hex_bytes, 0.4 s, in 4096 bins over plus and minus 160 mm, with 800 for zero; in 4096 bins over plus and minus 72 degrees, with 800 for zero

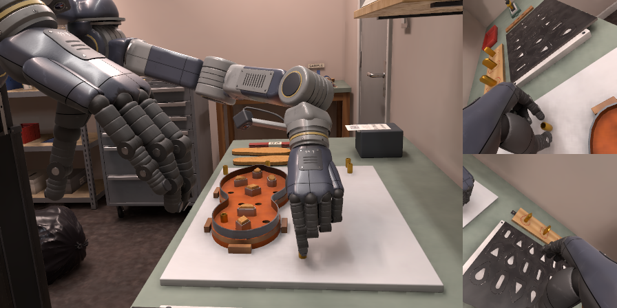R -105 117 365, 0 100 0, 98 0 -20, 96, tips 15 -12 123, 21 106 124, 4 106 125, -13 107 122, -28 104 102. L 89 292 609, -1 100 0, 9 0 100, 10, tips 15 -29 124, 15 -65 126, 6 -43 74, -10 -40 66, -22 -40 59. Base. Camera 331, -1 24 97, 100 6 0

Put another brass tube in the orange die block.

8008008008008008000008008008008008008008008008008008008008008008007FA7F981A800800800FFF8027C780080E855802800800800800800800800800800800800800
